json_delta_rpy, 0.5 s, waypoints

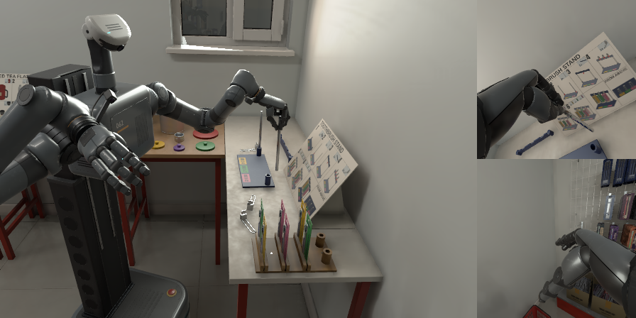R 392 -375 442, 75 11 -65, 45 -80 39, 96, tips 17 -13 122, 29 106 123, 6 107 125, -18 107 121. L 559 318 295, 21 9 -97, -91 -35 -23, 0, tips 17 -36 123, 24 -49 124, 6 -55 124, -14 -43 57. Base. Camera 723 -864 772, -23 85 -47, 96 28 3

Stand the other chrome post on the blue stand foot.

{"right": {"position": {"x": 0.1, "y": -0.1, "z": 0.2}, "rotation": {"roll": 0.0, "pitch": 0.0, "yaw": 0.5}}, "left": {"position": {"x": -0.8, "y": 20.6, "z": -15.0}, "rotation": {"roll": 0.2, "pitch": 0.1, "yaw": 0.2}, "thumb": {"thumb_x": 3.0, "thumb_y": -21.5, "thumb_z": -8.5}, "index": {"index_x": -1.0, "index_y": 8.1, "index_z": -3.7}, "middle": {"middle_x": 0.0, "middle_y": 13.8, "middle_z": -7.8}, "ring": {"ring_x": 0.1, "ring_y": 0.4, "ring_z": 0.0}}}
